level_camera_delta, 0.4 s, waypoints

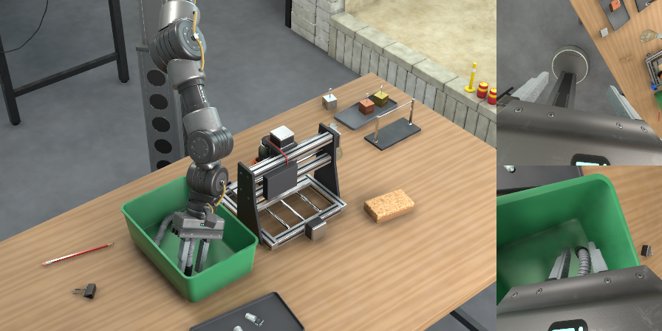R -147 1321 1247, -20 84 -51, -83 -42 -36, 34. L 127 973 2056, 0 100 0, -22 0 -98, 110. Base. Camera 1365, -1 64 77, 100 1 0

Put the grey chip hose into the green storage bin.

R485456521508499481500 L500500500 B500500500
